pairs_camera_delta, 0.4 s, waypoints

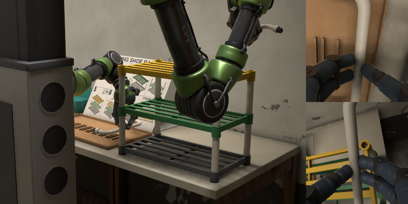R 268 -186 1404, 18 68 71, 70 42 -58, 6, tips 0 -13 144, 12 10 145, -12 10 145. L -102 87 1769, 1 97 24, 76 15 -64, 6, tips 0 13 143, 12 -10 146, -12 -10 146. Base. Camera 541, 1 -97 -22

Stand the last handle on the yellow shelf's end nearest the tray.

R: position x=-3 y=+2 z=-4 rotation rx=+6.6 ry=-8.6 rz=+11.8 grip=-6 thumb thumb_x=+0 thumb_y=+27 thumb_z=-14 index index_x=+0 index_y=-26 index_z=-15 middle middle_x=+0 middle_y=-27 middle_z=-16 | L: position x=+35 y=-64 z=+1 rotation rx=-10.9 ry=-1.0 rz=-13.2 grip=-6 thumb thumb_x=+0 thumb_y=-30 thumb_z=-18 index index_x=+0 index_y=+24 index_z=-13 middle middle_x=+0 middle_y=+25 middle_z=-14 | base forward=+0 left=+0 turn_left=+0.0
